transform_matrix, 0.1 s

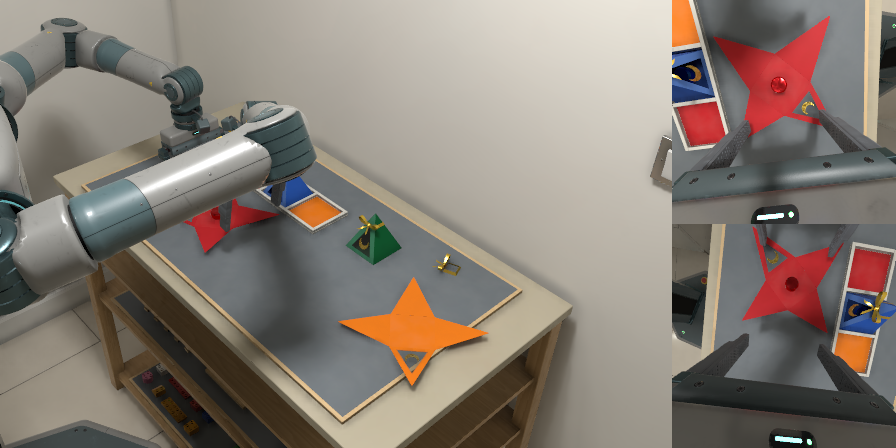R 560 124 102, -7 19 -98, 95 30 -1, 128. L 498 319 61, 3 -7 -100, -95 -30 -1, 128. Base. Camera 148 -1164 1115, 34 71 -61, 91 -42 2
right matrix: -0.296 0.953 -0.067 0.560 0.934 0.304 0.190 0.124 0.201 -0.006 -0.979 0.102; gripper: 0.128
left matrix: 0.299 -0.954 0.028 0.498 -0.951 -0.300 -0.072 0.319 0.077 -0.005 -0.997 0.061; gripper: 0.128
base: 0.000 0.000 0.000

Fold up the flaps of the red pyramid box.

right matrix: -0.299 0.953 -0.050 0.553 0.943 0.303 0.136 0.147 0.145 -0.007 -0.989 0.066
left matrix: 0.298 -0.954 0.037 0.484 -0.946 -0.301 -0.123 0.363 0.129 0.001 -0.992 0.062
